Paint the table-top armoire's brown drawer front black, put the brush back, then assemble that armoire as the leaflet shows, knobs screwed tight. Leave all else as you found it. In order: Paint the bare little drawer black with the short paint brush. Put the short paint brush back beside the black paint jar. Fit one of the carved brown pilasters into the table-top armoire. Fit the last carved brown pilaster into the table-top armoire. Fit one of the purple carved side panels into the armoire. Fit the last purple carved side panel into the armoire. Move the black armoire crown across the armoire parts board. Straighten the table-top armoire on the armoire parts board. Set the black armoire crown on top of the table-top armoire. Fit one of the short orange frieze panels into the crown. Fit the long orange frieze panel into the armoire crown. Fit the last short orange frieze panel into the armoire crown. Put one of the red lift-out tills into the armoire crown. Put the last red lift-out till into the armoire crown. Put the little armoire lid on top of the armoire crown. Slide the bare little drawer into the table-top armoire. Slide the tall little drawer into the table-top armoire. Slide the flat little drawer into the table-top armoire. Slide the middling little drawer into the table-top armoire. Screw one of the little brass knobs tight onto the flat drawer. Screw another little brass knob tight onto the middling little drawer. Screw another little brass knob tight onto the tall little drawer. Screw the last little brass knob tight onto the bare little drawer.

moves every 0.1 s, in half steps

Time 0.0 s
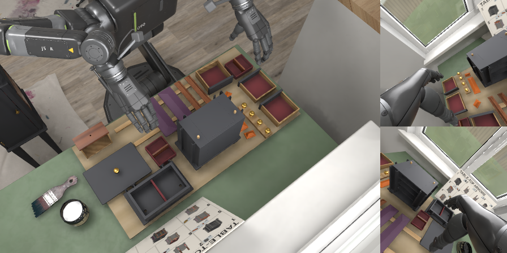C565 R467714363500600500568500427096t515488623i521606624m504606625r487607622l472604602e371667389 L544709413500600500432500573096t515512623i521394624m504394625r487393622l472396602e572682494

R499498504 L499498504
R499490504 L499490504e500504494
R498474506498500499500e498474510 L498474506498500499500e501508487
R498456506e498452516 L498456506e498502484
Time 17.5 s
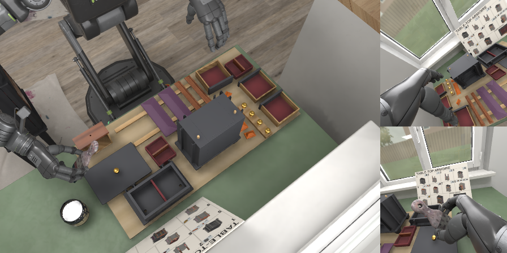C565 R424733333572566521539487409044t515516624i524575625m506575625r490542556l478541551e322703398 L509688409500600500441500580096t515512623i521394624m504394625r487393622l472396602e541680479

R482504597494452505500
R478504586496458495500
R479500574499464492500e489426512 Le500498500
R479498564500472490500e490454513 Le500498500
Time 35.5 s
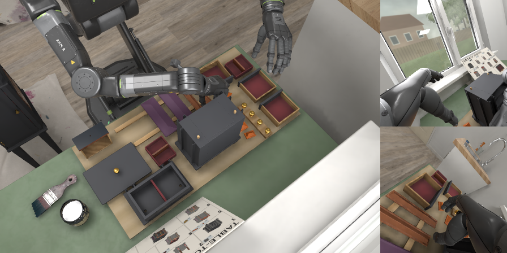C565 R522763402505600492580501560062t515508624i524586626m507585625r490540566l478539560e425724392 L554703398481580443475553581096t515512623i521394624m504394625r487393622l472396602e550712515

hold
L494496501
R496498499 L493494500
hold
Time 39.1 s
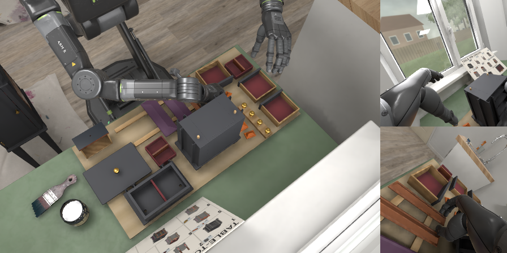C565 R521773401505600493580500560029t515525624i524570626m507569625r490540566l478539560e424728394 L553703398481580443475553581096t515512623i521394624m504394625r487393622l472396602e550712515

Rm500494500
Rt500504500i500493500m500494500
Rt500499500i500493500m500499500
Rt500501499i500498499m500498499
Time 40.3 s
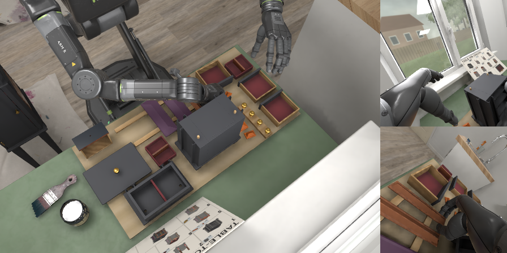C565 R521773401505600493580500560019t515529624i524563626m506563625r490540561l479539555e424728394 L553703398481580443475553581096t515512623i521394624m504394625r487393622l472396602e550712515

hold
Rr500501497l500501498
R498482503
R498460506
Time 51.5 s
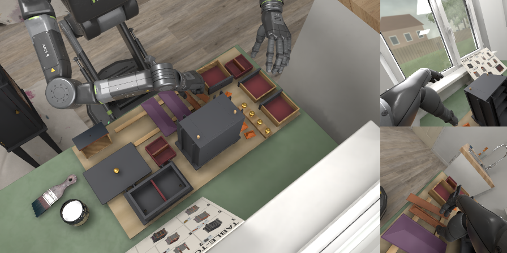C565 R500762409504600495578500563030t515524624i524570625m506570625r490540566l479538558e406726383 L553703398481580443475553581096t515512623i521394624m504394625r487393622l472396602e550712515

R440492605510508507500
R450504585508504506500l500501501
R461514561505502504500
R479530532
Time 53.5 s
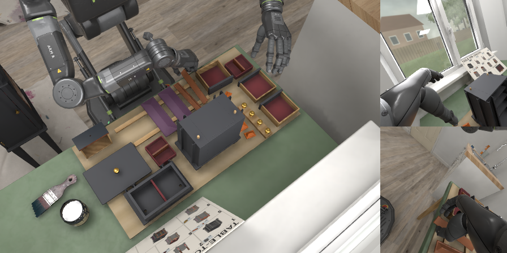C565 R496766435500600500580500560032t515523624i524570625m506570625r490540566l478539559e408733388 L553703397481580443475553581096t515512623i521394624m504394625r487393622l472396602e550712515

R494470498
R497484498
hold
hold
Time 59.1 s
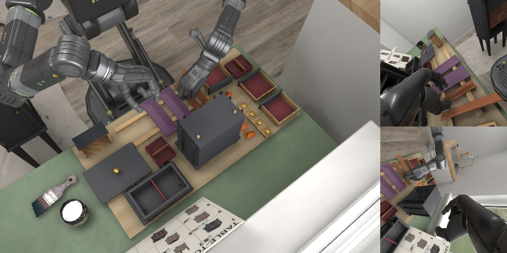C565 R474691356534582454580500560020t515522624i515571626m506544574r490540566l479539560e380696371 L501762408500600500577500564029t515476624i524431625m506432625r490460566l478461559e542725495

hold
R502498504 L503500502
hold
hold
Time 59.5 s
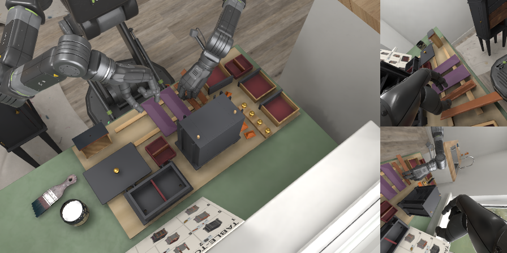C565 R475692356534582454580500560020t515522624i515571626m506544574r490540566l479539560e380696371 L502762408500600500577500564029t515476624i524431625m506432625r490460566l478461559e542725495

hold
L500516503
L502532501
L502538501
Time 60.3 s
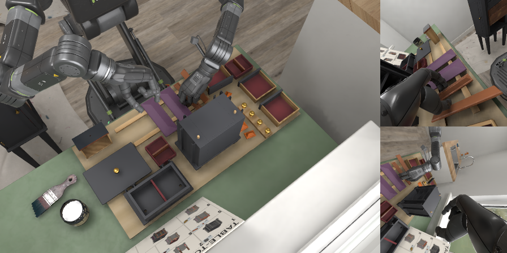C565 R475691356534582454580500560020t515522624i515571626m506544574r490540566l479539560e380696371 L503772408500600500577500564029t515476624i524431625m506432625r490460566l478461559e540729496

L507512508
hold
Lm501499500
L499502502
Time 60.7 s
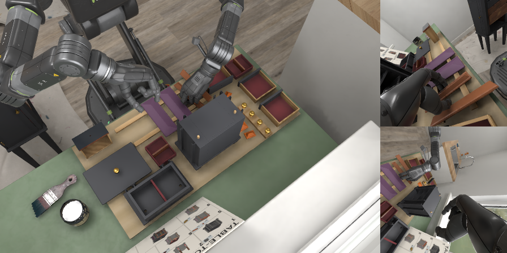C565 R475691356534582454580500560020t515522624i515571626m506544574r490540566l479539560e380696371 L504774409500600499577500564029t515475624i524431625m506432625r490460566l478461559e540729497

Lm501498500
hold
hold
L498498503t499500500
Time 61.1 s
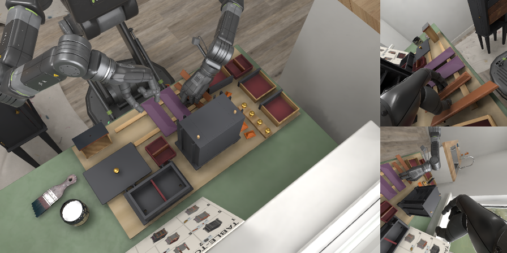C565 R475691356534582454580500560020t515522624i515571626m506544574r490540566l479539560e380696371 L504774409500600500577500564030t515475624i524431625m507431625r490460566l478461559e540729497

L498496503i500501500
L499494502m499500501
hold
hold
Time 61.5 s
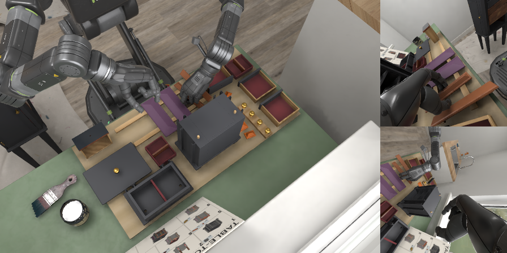C565 R475692356534582454580500560020t515522624i515571626m506544574r490540566l479539560e380696371 L504773409500600500577500564029t515476624i524432625m506431626r490460566l478461559e541729497

Lm500501500
hold
Lt500495500i500505500m500506499
Lm500506499
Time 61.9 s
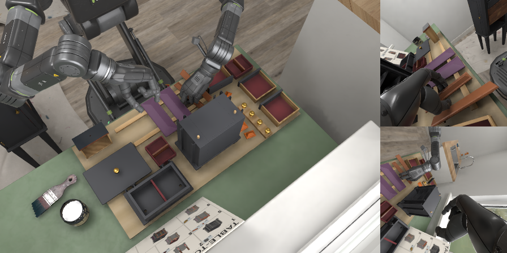C565 R475691356534582454580500560020t515522624i515571626m506544574r490540566l479539560e380696371 L504773409500600500577500564028t515475624i524432626m506432626r490460566l478461559e540729497

Lt500495500i500506500m500506500
Lt501500500i500501500m500505500
Lt501496499i500502499m500501499r500500499
Lt501491498i499504499m500502498r500500497l501500498
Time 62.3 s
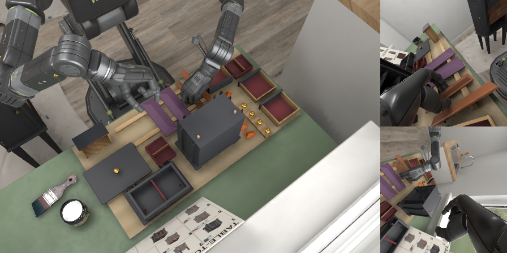C565 R475691356534582454580500560020t515522624i515571626m506544574r490540566l479539560e380696371 L503773409500600500577500564022t515473625i524436626m506437626r490460566l478461559e540729497

Lt501488497i499505499m500502498
Li499505499m500504499r500500497l501499497
Li499506498m500505498r500500497
Lr500500497l501500498
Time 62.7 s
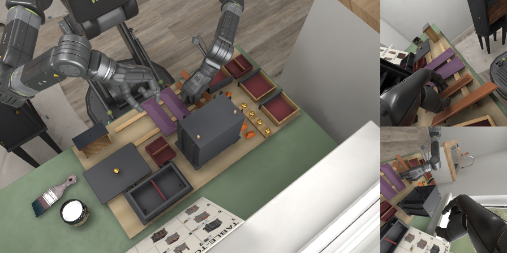C565 R475691356534582454580500560020t515522624i515571626m506544574r490540566l479539560e380696371 L504773409500600500577500564020t515471624i524436626m506436625r490460563l479460556e540729497

Lr500500497l500500498
Lr500500497l500500498
hold
Lr500499497l500499498
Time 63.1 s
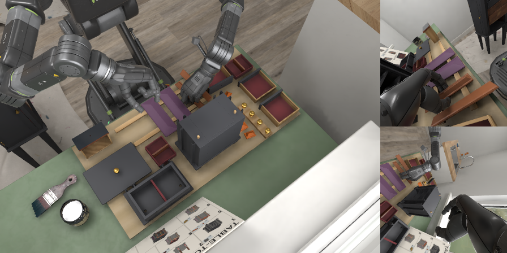C565 R475691356534582454580500560020t515522624i515571626m506544574r490540566l479539560e380696371 L504773409500600500577500564020t515471624i524436625m506437625r490460559l479460554e540729497

hold
hold
Ll501501500
hold
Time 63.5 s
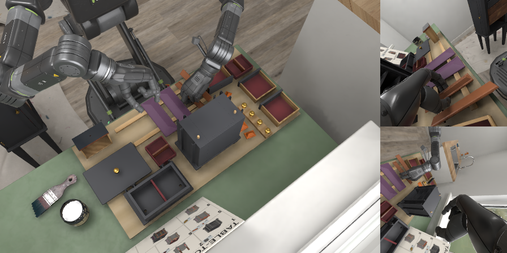C565 R475691356534582454580500560020t515522624i515571626m506544574r490540566l479539560e380696371 L504773409500600500577500564020t515471624i524436625m506437625r490459557l479459552e540729497

hold
Ll501501501
hold
hold
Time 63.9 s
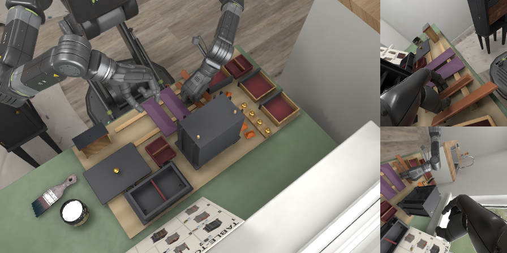C565 R475691356534582454580500560020t515522624i515571626m506544574r490540566l479539560e380696371 L504773409500600500577500564020t515471624i524436625m506437625r490459558l479461553e540729497

hold
hold
hold
L499486502
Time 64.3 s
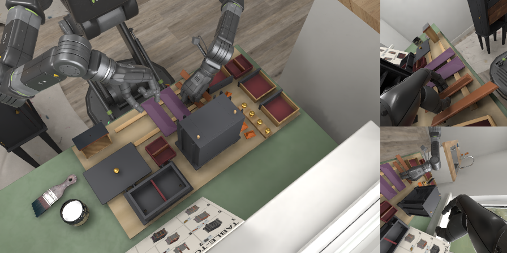C565 R475691356534582454580500560020t515522624i515571626m506544574r490540566l479539560e380696371 L504773409500600500577500564020t515471624i524436625m506437625r490459558l479461553e540729497

L499472502
L500466503
L500470503
L499482502
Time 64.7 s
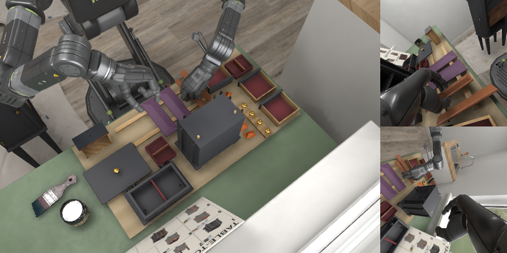C565 R475691356534582454580500560020t515522624i515571626m506544574r490540566l479539560e380696371 L504768409500600500577500564020t515471624i524436625m506437625r490459558l479461553e541727497

L499492502
hold
hold
hold
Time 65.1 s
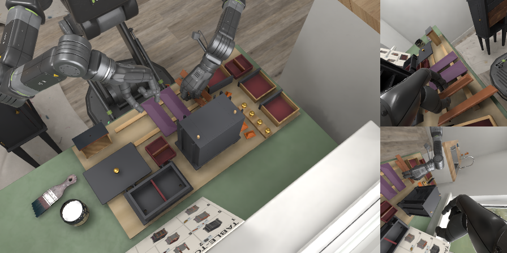C565 R475691356534582454580500560020t515522624i515571626m506544574r490540566l479539560e380696371 L503767409500600500577500564020t515471624i524436625m506437625r490459558l479461553e542727497

L492474497492500494500
L483450492484500488500
L478432489471502478500
L477432488462502471500
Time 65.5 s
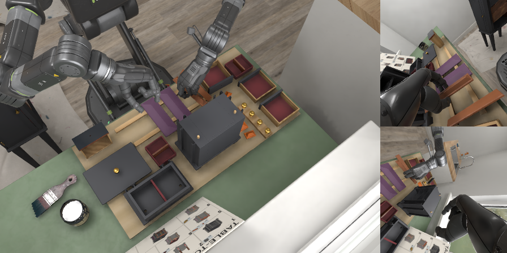C565 R475691356534582454580500560020t515522624i515571626m506544574r490540566l479539560e380696371 L501759407508599489577501563020t515471624i524436625m506437625r490459558l479461553e543724497

L478428483454500468500
L478428479453500467500
L482426474453500467500
L483426470451498468500
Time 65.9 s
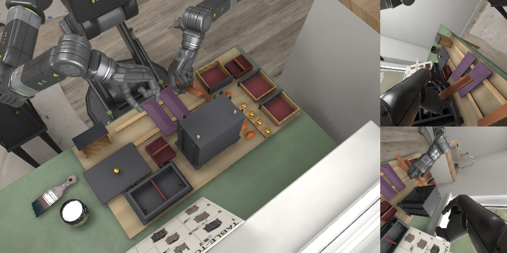C565 R475691356534582454580500560020t515522624i515571626m506544574r490540566l479539560e380696371 L498743401531585457578503563020t515471624i524436625m506437625r490459558l479461553e544722497

L485422461450498470500
L487420455449498471500
L490416447449496471500
L493416440446494472500
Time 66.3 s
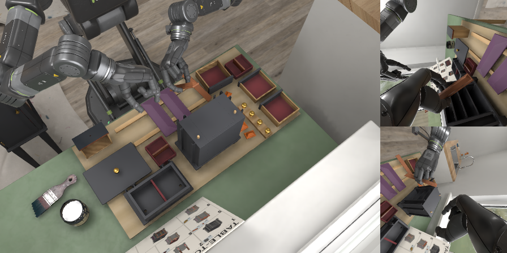C565 R475691356534582454580500560020t515522624i515571626m506544574r490540566l479539560e380696371 L496726390547557432578510562020t515471624i524436625m506437625r490459558l479461553e541724492

L496416432448494473500
L503422427447494475500
L507434430451496478500
L510454440459496481500e466526472
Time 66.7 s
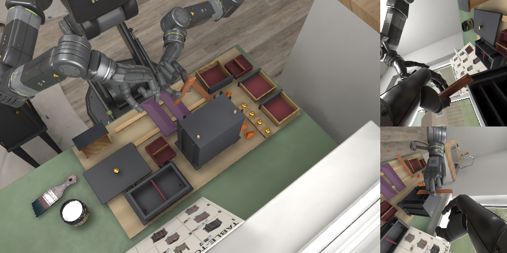C565 R475692356534582454580500560020t515522624i515571626m506544574r490540566l479539560e380696371 L496709375556520420578519560020t515471624i524436625m506437625r490459558l479461553e534729484

L511474453470496487500
L507492470479498492500
L504500488
hold
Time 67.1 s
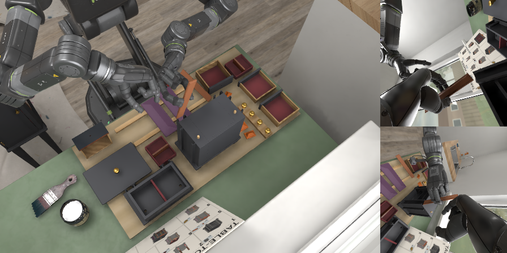C565 R475692356534582454580500560020t515522624i515571626m506544574r490540566l479539560e380696371 L498705367559504419578523558020t515471624i524436625m506437625r490459558l479461553e529734481

L500498503498500499500
hold
hold
hold
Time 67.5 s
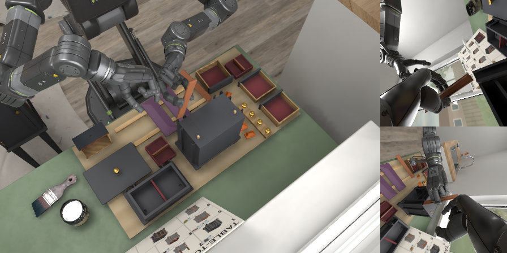C565 R475691356534582454580500560020t515522624i515571626m506544574r490540566l479539560e380695371 L498705367559503419578523558020t515471624i524436625m506437625r490459558l479461553e529734481

L502508504
L502518504497500500500
L504516501
L507506498
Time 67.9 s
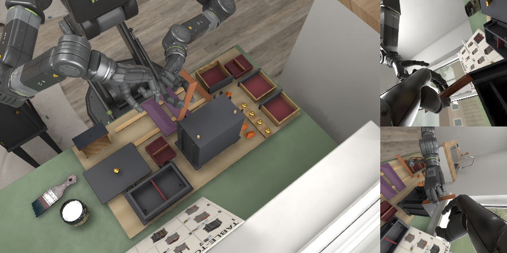C565 R475692356534582454580500560020t515522624i515571626m506544574r490540566l479539560e380696371 L498708367559502419578524557020t515471624i524436625m506437625r490459558l479461553e528737482

L510498503
L511498508501500498500
L502500507505500494500
L494504501510500487500
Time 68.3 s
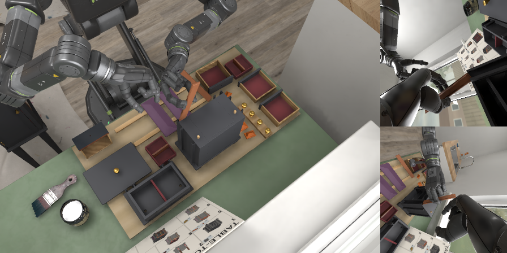C565 R475691356534582454580500560020t515522624i515571626m506544574r490540566l479539560e380695371 L500708367559502419579522558020t515471624i524436625m506437625r490459558l479461553e530736483

L490506497511500486500
L489506494510500487500
L488508493511500486500
L485510494513500482500
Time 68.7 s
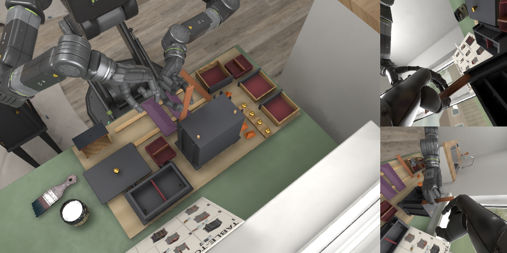C565 R475691356534582454580500560020t515522624i515571626m506544574r490540566l479539560e380695371 L497710366559502419580509559020t515471624i524436625m506437625r490459558l479461553e531731480

L486512495515500484500
L488510496512500487500
L494502498506502492500
hold
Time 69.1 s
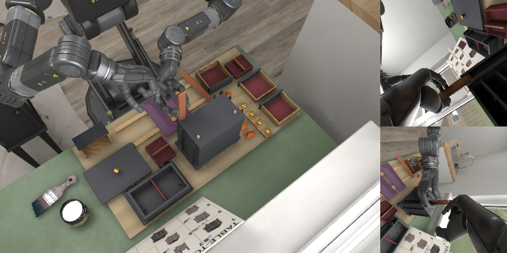C565 R475692356534582454580500560020t515522624i515571626m506544574r490540566l479539560e380695371 L495712364559502419581496559020t515471624i524436625m506437625r490459558l479461553e532726477

L500496503500500500500
hold
hold
L500498503
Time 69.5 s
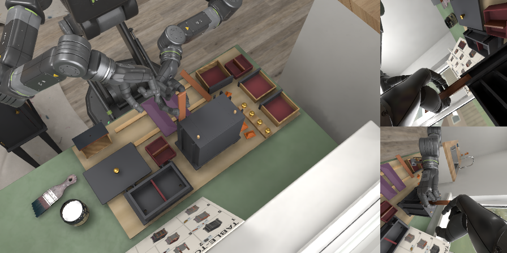C565 R475691356534582454580500560020t515522624i515571626m506544574r490540566l479539560e380695371 L495712364559502419581496559020t515471624i524436625m506437625r490459558l479461553e532726477

hold
L500510503
L500532503502500501500
R514500511 L499546502
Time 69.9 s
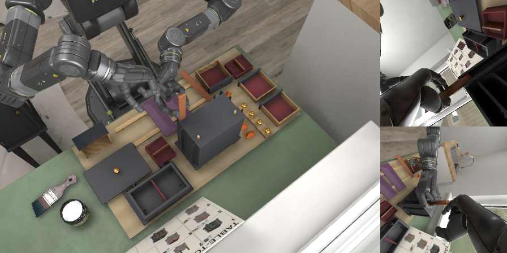C565 R475691356534582454580500560020t515522624i515571626m506544574r490540566l479539560e380695371 L495716364559503419581496559020t515471624i524436625m506437625r490459558l479461553e532728478

R536504522 L499544502
R558512536 L500532503
R569520547e550502503
R567526548e545504504
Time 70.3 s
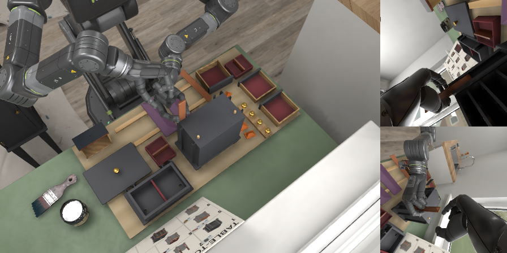C565 R485695362534582454580501560020t515522624i515571626m506544574r490540566l479539560e388696372 L495723364559503419581496559020t515471624i524436625m506437625r490459558l479461553e530732480

R555526537
R538526519
R523524502
R513522492 L499498502
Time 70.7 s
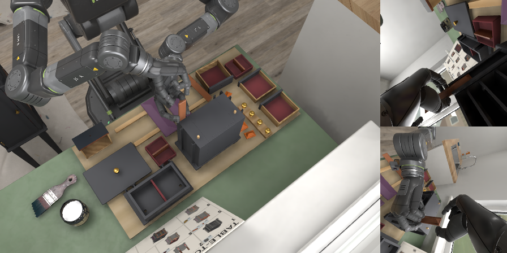C565 R494700366534582454580501560020t515522624i515571626m506544574r490540566l479539560e394698372 L495723364559503419581496559020t515471624i524436625m506437625r490459558l479461553e530732479

R508520489
R505516494
R501506498
hold
